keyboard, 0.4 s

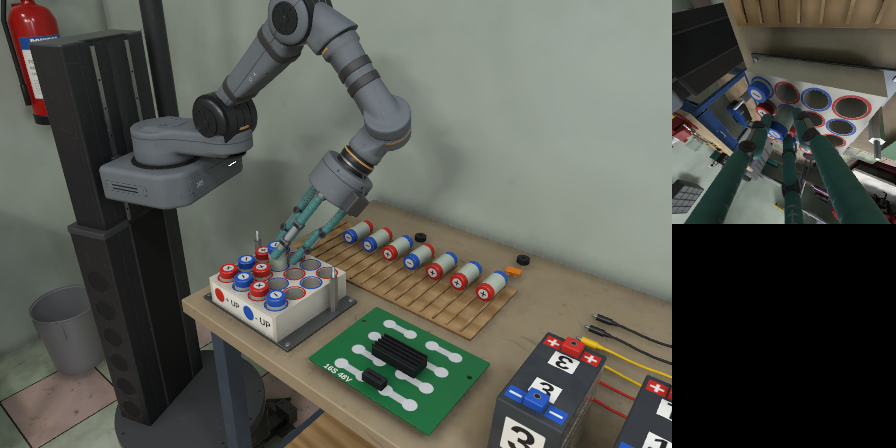R -97 476 809, -62 78 -8, 78 62 2, 38. Base. Camera 563, 0 46 89, 100 0 0

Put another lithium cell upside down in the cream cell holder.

> f12 w1 i4 q1 l24 x10
